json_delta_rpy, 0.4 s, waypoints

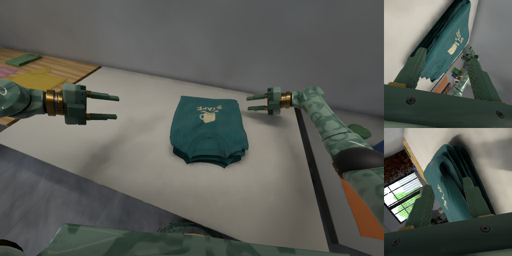R 659 -230 80, 26 87 -42, -27 -35 -90, 41. L 470 303 185, 49 -71 -51, 41 -33 85, 59. Base. Camera 166 6 487, 62 5 -78, 8 -100 0

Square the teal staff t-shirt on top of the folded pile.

{"right": {"position": {"x": -39.0, "y": -16.4, "z": -0.8}, "rotation": {"roll": -0.6, "pitch": 15.1, "yaw": -4.8}, "grip": 0.46}, "left": {"position": {"x": 0.0, "y": 0.1, "z": 0.0}}, "base": {"forward": 0.0, "left": -0.1, "turn_left": 0.0}}
